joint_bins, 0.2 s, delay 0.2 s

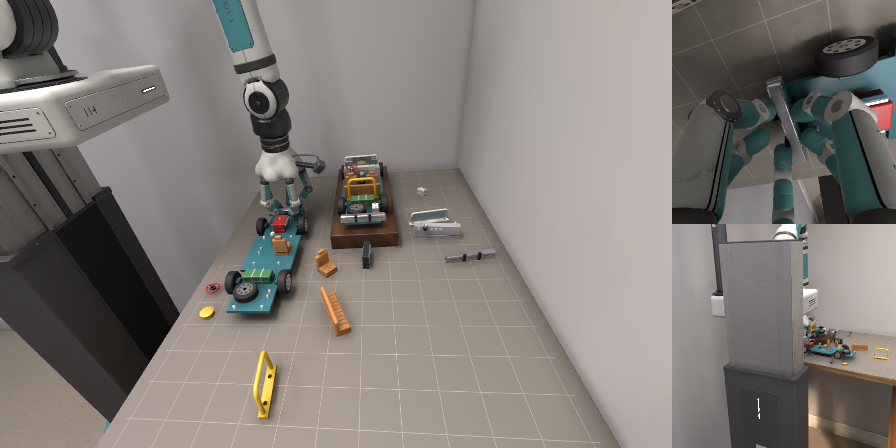R joints -11 45 127 24 10 154, 411 86 46, -5 6 -100, -97 -24 3, 33, tips 0 -25 147, 23 -8 146, 15 20 146, -15 19 146, -21 -7 145. Torso joints 806. Base. Camera 571 -560 406, -6 84 -55, 99 0 -11

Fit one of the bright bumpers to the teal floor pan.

128 128 128 128 128 128 71 128 129 128 130 129 128 128 128 128 129 128 128 127 128 128 128 128 128 128
